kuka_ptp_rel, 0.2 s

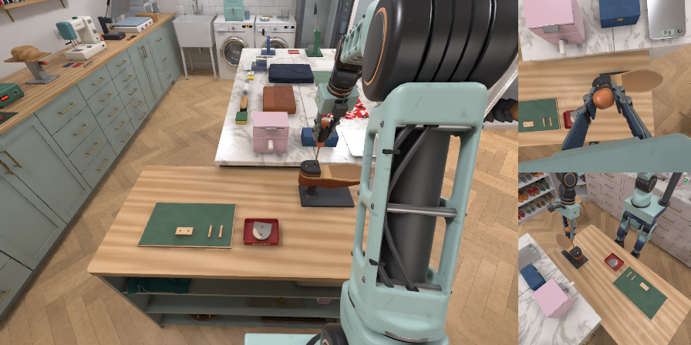R joints 0 27 -9 86 8 51 -21, 636 -64 336, 29 0 -96, 15 -99 4, 31. Torso joints 444. Base. Camera 1 136 765, 72 1 -69, 2 -100 0

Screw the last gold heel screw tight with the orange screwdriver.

PTP_REL {A1 -8.28, A2 1.23, A3 -7.71, A4 -0.90, A5 -3.00, A6 0.92, A7 27.86}
GRIP(0.0)
